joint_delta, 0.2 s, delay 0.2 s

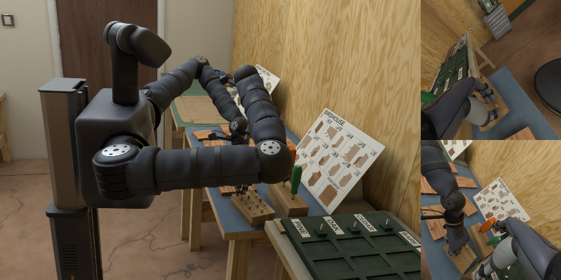R joints 98 10 -68 104 74 -89 52, 444 101 303, 0 0 -100, 77 64 0, 96, tips 15 -12 123, 21 106 124, 4 106 125, -13 107 122, -28 104 102. L joints -59 127 37 122 121 -26 -43, 407 161 67, 0 0 -100, -17 99 0, 19, tips 15 -30 125, 23 -64 125, 7 -64 125, -10 -40 66, -22 -39 60. Torso joints 633. Base. Camera 209 -950 723, 7 92 -39, 100 -5 6

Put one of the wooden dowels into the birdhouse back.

R498500499500499501500500t500500500i500500500m500500500r500500500l500500500 L494518473493521532471501t500500500i500500500m500500500r500500500l501500500 T501
